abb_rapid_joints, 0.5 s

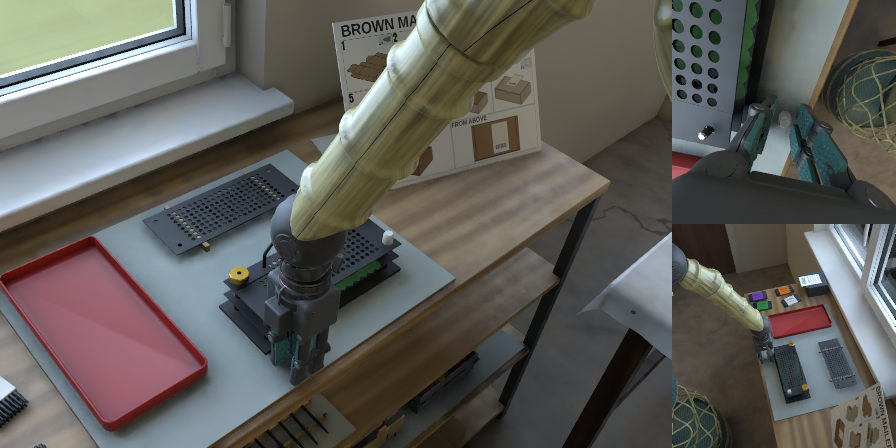R joints 148 -12 8 122 14 -25 105, 605 -96 28, 0 0 -100, -97 24 0, 28. Torso joints 526. Base. Camera 283 406 798, 37 -65 -66, -82 -57 9
MoveAbsJ [147.5,-12.0,8.2,122.1,13.5,-24.6,104.7], vmax, fine, tool0;
g_MoveTo 28.0;
Set_torso [525.5];
Set_base [0.0,0.0,0.0];

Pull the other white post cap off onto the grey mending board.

MoveAbsJ [152.8,-10.5,6.6,122.4,12.6,-29.9,103.3], vmax, fine, tool0;
